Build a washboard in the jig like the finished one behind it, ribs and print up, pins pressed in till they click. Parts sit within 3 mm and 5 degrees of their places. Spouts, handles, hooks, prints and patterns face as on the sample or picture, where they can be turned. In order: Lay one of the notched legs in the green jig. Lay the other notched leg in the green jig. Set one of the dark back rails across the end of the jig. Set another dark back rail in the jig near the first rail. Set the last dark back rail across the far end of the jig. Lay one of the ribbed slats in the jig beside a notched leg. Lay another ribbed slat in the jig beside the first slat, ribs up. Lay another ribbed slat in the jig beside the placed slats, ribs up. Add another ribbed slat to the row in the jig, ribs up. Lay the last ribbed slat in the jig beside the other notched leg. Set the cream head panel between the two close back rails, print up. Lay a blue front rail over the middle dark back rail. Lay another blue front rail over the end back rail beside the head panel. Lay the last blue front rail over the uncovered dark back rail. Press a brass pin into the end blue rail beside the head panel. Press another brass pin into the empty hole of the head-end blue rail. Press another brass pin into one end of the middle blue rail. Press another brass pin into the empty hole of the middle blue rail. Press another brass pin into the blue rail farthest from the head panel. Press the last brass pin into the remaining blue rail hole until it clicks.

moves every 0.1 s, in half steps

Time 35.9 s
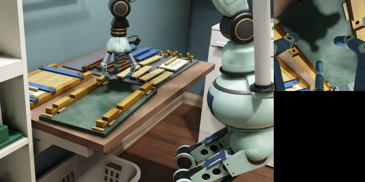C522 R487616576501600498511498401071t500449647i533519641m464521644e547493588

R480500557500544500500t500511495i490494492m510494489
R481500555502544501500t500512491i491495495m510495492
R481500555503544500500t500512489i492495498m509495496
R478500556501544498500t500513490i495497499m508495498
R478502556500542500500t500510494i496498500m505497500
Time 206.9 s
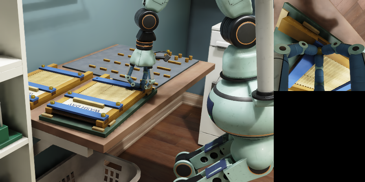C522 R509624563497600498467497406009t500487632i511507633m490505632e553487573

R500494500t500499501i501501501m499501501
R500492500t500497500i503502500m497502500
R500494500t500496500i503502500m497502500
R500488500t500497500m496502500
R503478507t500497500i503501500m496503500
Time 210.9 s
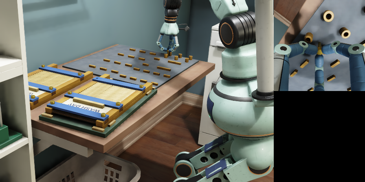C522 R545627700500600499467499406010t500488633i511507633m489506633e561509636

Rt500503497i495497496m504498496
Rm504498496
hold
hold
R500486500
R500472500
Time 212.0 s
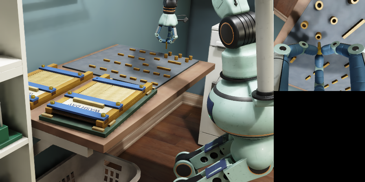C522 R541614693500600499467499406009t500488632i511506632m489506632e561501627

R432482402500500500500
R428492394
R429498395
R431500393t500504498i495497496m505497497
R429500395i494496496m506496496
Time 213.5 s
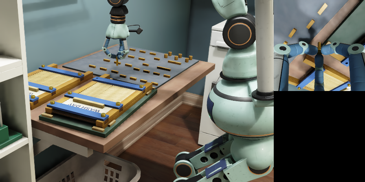C522 R483612607501600500467501406009t500488632i511506632m489506632e545493587

R432504399
R437506405497500500500
R449508423
R463512445
R479514471
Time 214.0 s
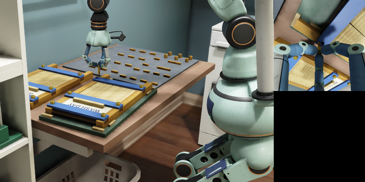C522 R468613584501600500467500406009t500488632i511506632m489506632e536499580

R492512490
hold
hold
hold
R502504501
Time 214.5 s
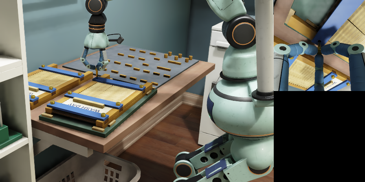C522 R467615582501600499467499406009t500488632i511506632m489506632e535500580

R502508501499500502500
R502512501
R500514500
R500516500
R500514500
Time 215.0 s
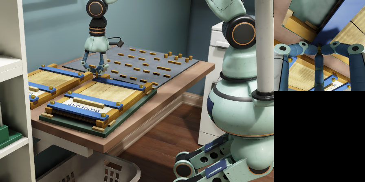C522 R467619583500600499467499406009t500488632i511506632m489506632e533501580

hold
hold
R500514500t500506496i492495494m507495494
R500524500t500510493i487492490m512492490
R500530500t500512491i484491487m515490487
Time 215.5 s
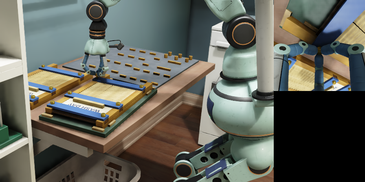C522 R467621583500600499467499406009t500488632i511506632m489506632e532502580

R503530500t500513491m516490487
R500536500i483490486m517490486
R500532500
R502530501i482490485m518490485
R500528500t500514491
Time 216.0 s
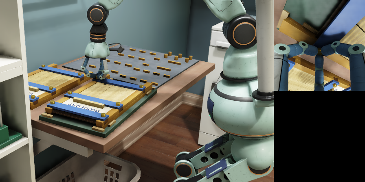C522 R467624583499600499467499406010t500488630i511507631m488506630e531503580

R500518500
R500508500
R500500500
R500494500
R500494500i481489484m519489485
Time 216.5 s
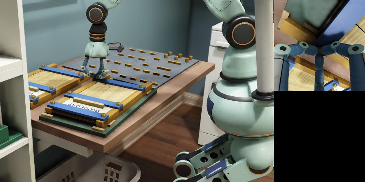C522 R467623583500600499467499406009t500488632i511507632m489506632e531503580

hold
Rt500512490i482489484m518490485
Rt500512491i483490485m517491486
R500498500t500511492i485491487m515492487
R500504500t500510492m514492488
R500512500i486492488
R500520500t500510493m514493489
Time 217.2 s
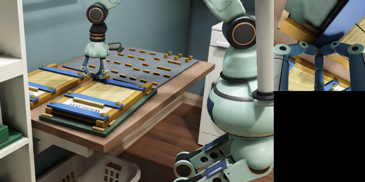C522 R467624583500600499467499406009t500488631i511506632m489506632e531503580

R500530500m514492489
R503536500t500512492i483490486m517491487
R501540498t500513492i482489486m518490486
R501540498
hold
R501530498
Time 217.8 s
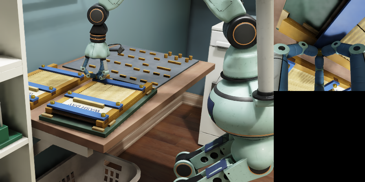C522 R467624583499600499467498406010t500488629i511507629m488507629e530504580

R501522498
R501512498
R500502500
R500496500
R500494500t500514491i481489484
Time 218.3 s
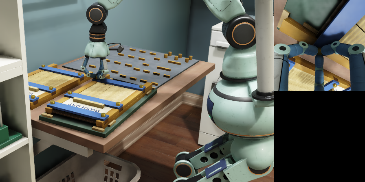C522 R467624583500600499467499406009t500488631i511506632m489506632e531503580

Rm519490484
R500496500
Rt500512490i483490484m517490485
Rt500511491i484490485m516491486
R501500498t500511492i485491487m515491487
R501510498t500510492m515492488
R502518501t500508494i488493491m511494491
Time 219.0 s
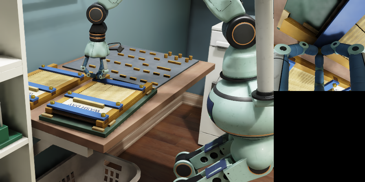C522 R467623583500600499467499406009t500488632i511506632m489506632e531503580

R502510501t500503499i496497498m504498498
R502502501t500499501i501500501m499500501
R500500500t500497501i503502501m497502501
R500498500
R500486500t500497500
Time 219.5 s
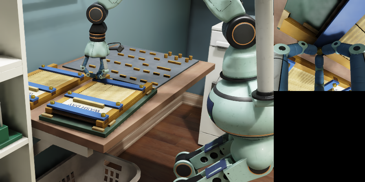C522 R467623583500600499467499406013t500486632i513508633m487507632e531503580

R500466500t500494500i505502500m496502500
R496438495t500483500i514508500m486508500
R489416488t500482502i515508502m485509502
R476412468t500487502i512507502
R459418450
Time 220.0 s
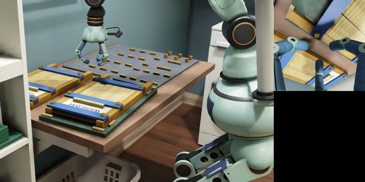C522 R464606579500600499467499406047t500468634i527515634m473516634e537497578

R451438441
R454464444
R467484460
R482494480
R493498493
